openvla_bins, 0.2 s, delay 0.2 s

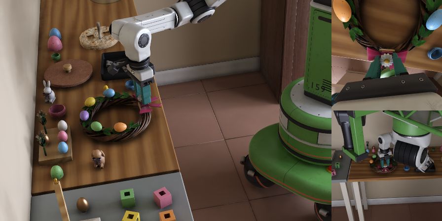R -75 -44 1818, 7 80 59, -50 -48 72, 35. Base. Camera 1117, -7 -80 -60

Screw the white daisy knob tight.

128 128 128 134 197 179 78 128 128 128
